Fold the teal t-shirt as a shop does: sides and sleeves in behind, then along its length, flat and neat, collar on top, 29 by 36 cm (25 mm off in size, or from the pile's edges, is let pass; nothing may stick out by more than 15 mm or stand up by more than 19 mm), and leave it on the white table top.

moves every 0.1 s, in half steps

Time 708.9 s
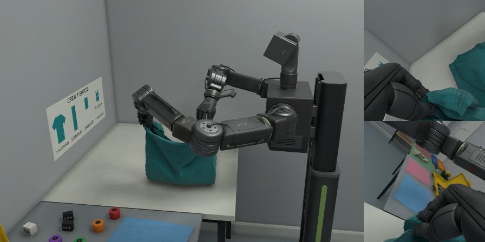C520 R526625576492598484457482412000t512532605i518541605m504540606r489538602l477539592e550597677 L468625586498598517508517402000t512469605i518456606m501457606r489461602l477460592e520608507

R522486590498500501500 L524484590494500501500
R522490588 L522488588494500501500
R523492586498500501500e558512574 L522490588494500501500
R521498583 L521496585494500501500
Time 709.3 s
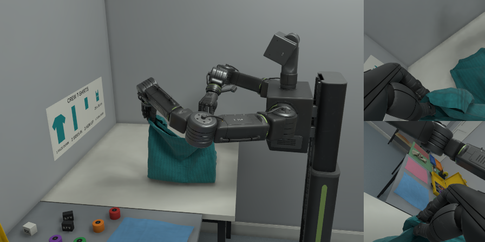C520 R529624588491598483457481412000t512532605i518541605m504540606r489538602l477539592e558599690 L471624599499599514508514401000t512469605i518456606m501457606r489461602l477460592e516604517

R520504581498500501500 L520502581494498501500
R519518576 L519518576492500500500
R518534572498500500500 L518532572492500500500
R516544563498500500500 L517544566492500500500
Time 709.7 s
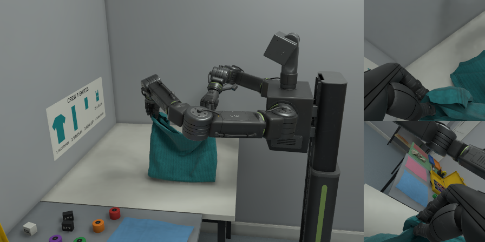C520 R531626603490598481457479412000t512532605i518541605m504540606r489538602l477539592e567603701 L473626613499600509508509401000t512469605i518456606m501457606r489461602l477460592e514603527

R514548555 L515546557494500501500
R512542542 L512540544494500501500
R509534531 L509532531e497504530
R506520518500500500500 L506520518
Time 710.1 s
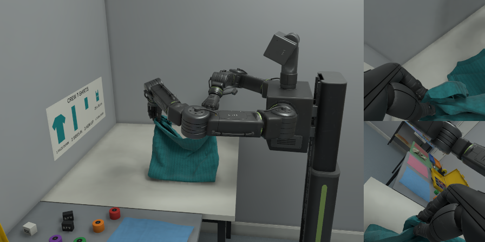C520 R533633610490598480457478412000t512532605i518541605m504540606r489538602l477539592e575609707 L475633621500600506508506401000t512469605i518456606m501457606r489461602l477460592e513605533

R504510509 L504510507
hold
R502500499
hold
hold
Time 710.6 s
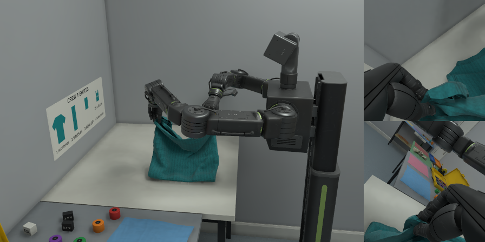C520 R533634612491598480457478412000t512532605i518541605m504540606r489538602l477539592e577610708 L475634622499600505508505400000t512469605i518456606m501457606r489461602l477460592e513604534

hold
hold
R501498496 L501498496
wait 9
R501500496 L501500494498498500500 B500500499
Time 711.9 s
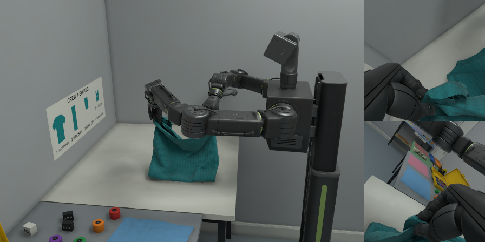C520 R533634611491598480457478412000t512532605i518541605m504540606r489538602l477539592e576610707 L475634622499600505508505400000t512469605i518456606m501457606r489461602l477460592e513604534

R501500494500498500500 L500500492 B500500497
R500500492 L499498487 B500500495
R498498489500496500500 L498498483500496500500 B500500493
R497498487500496500500 L497498477 B500500491
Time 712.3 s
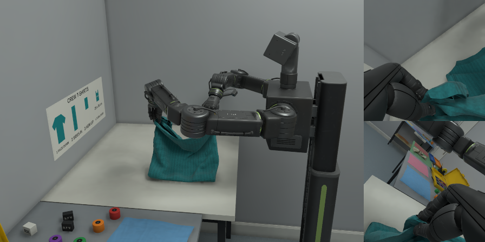C520 R533634612491598480457478413000t512532605i518541605m504540606r489538602l477539592e577610707 L475634623500600505508505400000t512469605i518456606m501457606r489461602l477460592e512604534

R498498483500494502500 L496498472500494500500 B500500490
R496500481500494502500 L495498468500494500500 B500500489
R495500478500494500500 L494498466500492500500 B500500487
R495500476500492500500 L491498461500492500500 B500500485
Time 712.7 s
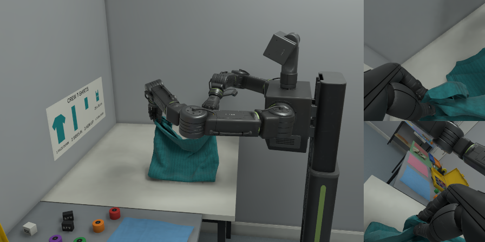C520 R533634612490598480457478413000t512532605i518541605m504540606r489538602l477539592e578610707 L475634623500600505508505400000t512469605i518456606m501457606r489461602l477460592e511605534

R496498474500492500500 L492498457500492500500 B500500484
R494498472500492500500 L491500453500492500500 B500500483
R493498470500490500500 L489500450500490500500 B500500482
R493498468500490500500 L490500448500490500500 B500500481
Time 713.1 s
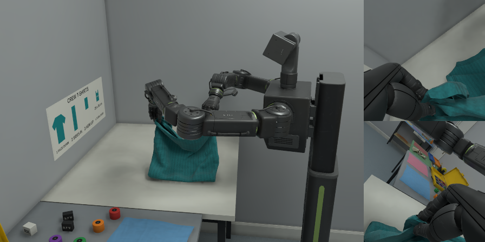C520 R533634612490598480456478413000t512532605i518541605m504540606r489538602l477539592e580610706 L475634623500600505508505400000t512469605i518456606m501457606r489461602l477460592e509605533

R491500467500488502500e468496478 L487498443500488500500e506494456 B500500480
R492500465500488502500 L487498441500488500500 B500500478
R492498463500488502500 L488498439500488500500 B500500477
R490498463500488500500 L488498438498488500500 B500500477
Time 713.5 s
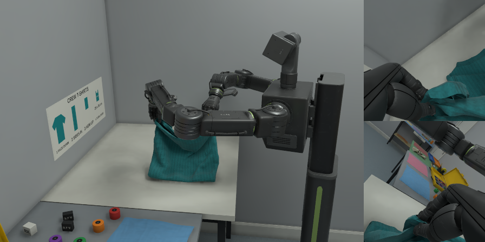C520 R533634612490598480456478413000t512532605i518541605m504540606r489538602l477539592e583610705 L475634624500600505508505400000t512469605i518456606m501457606r489461602l477460592e506605532

R491500461500488500500 L487498435498488500500 B500500477
R491500461500488500500 L485498435498488500500 B500500476
R491500459500488500500 L485498433500488500500 B500500476
R491498461500486500500 L485498433500486500500 B500500476
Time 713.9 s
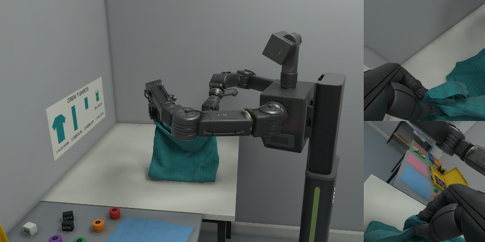C520 R533634612490598480456478413000t512532605i518541605m504540606r489538602l477539592e585610704 L475634624500600505507505400000t512469605i518456606m501457606r489461602l477460592e504605532

R491498461500486500500 L485498433500486500500 B500500476
R491498461500486502500 L487498433500486500500 B500500476
R491498461500488502500 L487498435500488500500 B500500476
R491498461500488500500 L487498435500488500500 B500500476
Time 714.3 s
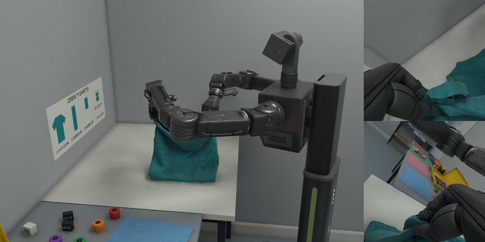C520 R533634612490598481456478413000t512532605i518541605m504540606r489538602l477539592e588610702 L475634624500600505508505400000t512469605i518456606m501457606r489461602l477460592e503606531

R491500461500488500500 L487498435498488500500e517500446 B500500476
R490500463500488500500 L486498437498486500500e516498450 B500500477
R492500463500488502500 L486498439498488500500e516498452 B500500478
R492498465500488502500 L487498441500488500500e515502454 B500500479
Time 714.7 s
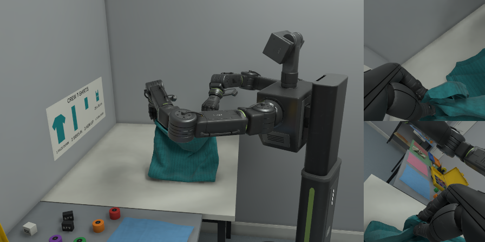C520 R533634612490598481456478413000t512532605i518541605m504540606r489538602l477539592e590611700 L475634624500600505507505400000t512469605i518456606m501457606r489461602l477460592e501606530

R494498466500488500500 L489498444500488500500e518500453 B500500480
R493498468500488500500 L488500446500488500500 B500500481
R495498470500490500500 L490498448500490500500 B500500482
R494498472500490502500 L491498453500492500500 B500500483
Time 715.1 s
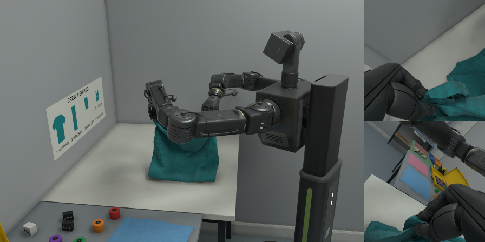C520 R533634612490598481456478413000t512532605i518541605m504540606r489538602l477539592e592611698 L475634623500600505508505400000t512469605i518456606m501457606r489461602l477460592e501607530

R496498472498492500500 L492498455498492500500 B500500484
R495500476498492500500 L493498459498492500500 B500500485
R495500478500492500500 L492498463498492500500 B500500487
R496500481 L493498468500494500500 B500500489
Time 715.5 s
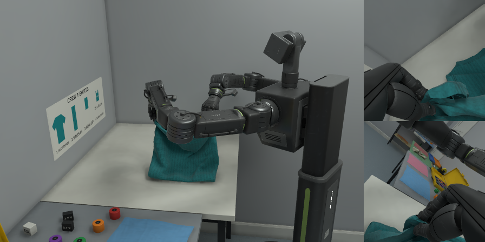C520 R533634612491598480457478413000t512532605i518541605m504540606r489538602l477539592e594612696 L475634623500600505508505400000t512469605i518456606m501457606r489461602l477460592e500607530

R498498483500494500500 L494498472500494502500 B500500491
R499498485 L498498475 B500500492
R501498488500496502500 L498498481500496500500 B500500493
R500498490 L499498485500496500500 B500500495
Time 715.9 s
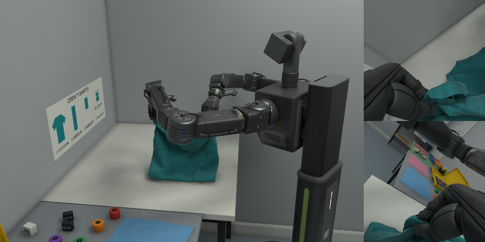C520 R533634611491598480457478413000t512532605i518541605m504540606r489538602l477539592e594612695 L475634622500600505508505400000t512469605i518456606m501457606r489461602l477460592e500608529

L500498490 B500500497
R501500496500498500500
hold
hold
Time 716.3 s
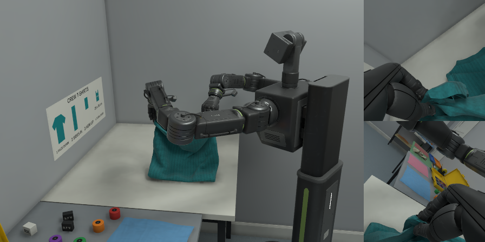C520 R533634611490598480457478412000t512532605i518541605m504540606r489538602l477539592e594612695 L475634622500600505509505401000t512469605i518456606m501457606r489461602l477460592e501608529

R504498501
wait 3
R504504507 L504502507
R505508514 L506506516498500500500
R508514527498500501500 L508512527496500501500
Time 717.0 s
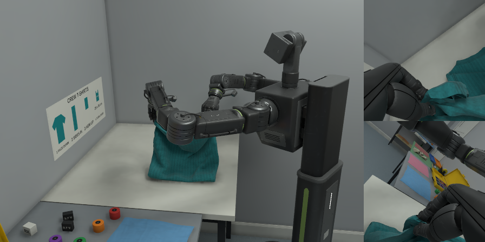C520 R533635612490598480457478412000t512532605i518541605m504540606r489538602l477539592e595613695 L475635623500600505509505400000t512469605i518456606m501457606r489461602l477460592e500608530

R510520537 L510518537494500501500
R513526548498500501500 L513526548492500500500
R514532555498500501500 L514532555492500500500
R515536557498500501500 L515536557492500500500
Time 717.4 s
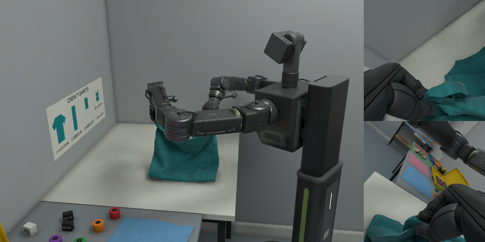C520 R534639619490597479458476413000t512532605i518541605m504540606r489538602l477539592e600617699 L476639629500600501509501400000t512469605i518456606m501457606r489461602l477460592e498608536

R515540559498500501500 L517538560490500500500
R515542559498500501500 L517540560490500500500
R515542557498500501500 L515542557490500500500
R515544557498498501500 L515544557492502500500
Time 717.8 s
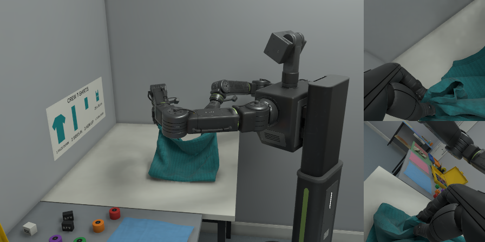C520 R536645628489597477458475413000t512532605i518541605m504540606r489538602l477539592e607623702 L478645639501600495508495400000t512469605i518457606m501457606r489461602l477460592e495609546

R514546555498498501500 L514546555492502500500
R514550553498498501500 L514548553490502500500
R515550551498498501500e539532509 L514550553489502502500
R515552551498498501500e537530507 L515552551489502502500e498508567
